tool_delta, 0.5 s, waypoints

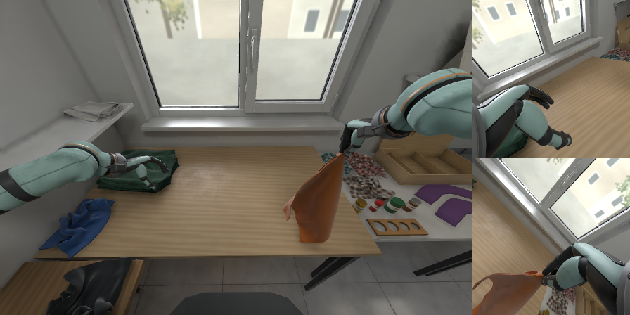R 289 262 330, 1 100 5, 5 -5 100, 0, tips 9 31 105, 16 42 105, 3 38 103. L -248 385 343, 46 89 -5, -13 0 -99, 60, tips 13 -3 104, 18 -75 105, 4 -76 106. Base. Head 0 40. Camera 1533, 0 66 76, 100 0 0

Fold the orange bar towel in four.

R571528458497501489501t506519492i501486494m500498499 L504498523502528496501t500500500i500500500m500500500 B500500500
